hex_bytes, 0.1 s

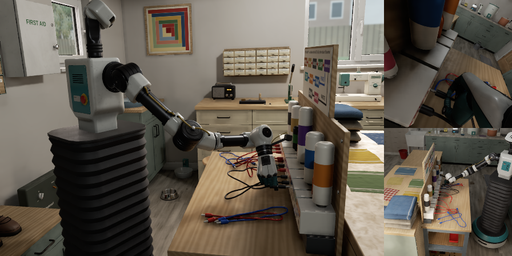R 313 523 1175, 26 96 3, -24 10 -96, 0, tips 18 37 107, 19 53 108, 6 46 62, -10 43 56, -22 42 50. Base. Camera 593, -1 22 98, 100 4 0

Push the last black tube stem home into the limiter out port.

81380080580680F800FFF800800800800800800800800800800800800800800800800800800
